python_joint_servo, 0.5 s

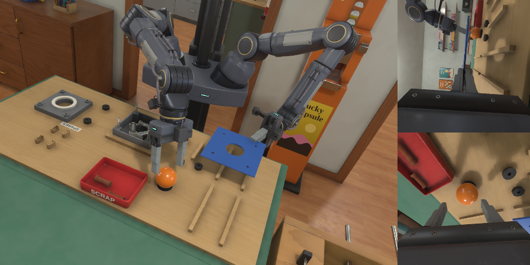R joints -10 77 40 37 -63 67 -17, 711 33 91, 32 11 -94, -78 59 -20, 74. L joints 51 47 15 118 -76 -65 85, 513 257 97, 85 -52 0, 0 0 -100, 4. Torso joints 538. Base. Camera 1283 116 634, -81 -3 -59, -17 97 18
right.servo_j([-0.169, 1.337, 0.698, 0.640, -1.102, 1.173, -0.304])
right.gripper.move(0.074)
left.servo_j([0.882, 0.822, 0.257, 2.055, -1.321, -1.132, 1.491])
left.gripper.move(0.004)
torso.move(0.538)
base.move(0.000, 0.000, 0.000)

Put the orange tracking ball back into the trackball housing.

right.servo_j([-0.160, 1.344, 0.691, 0.659, -1.106, 1.148, -0.297])
left.servo_j([0.882, 0.824, 0.258, 2.053, -1.322, -1.135, 1.491])
left.gripper.move(0.000)
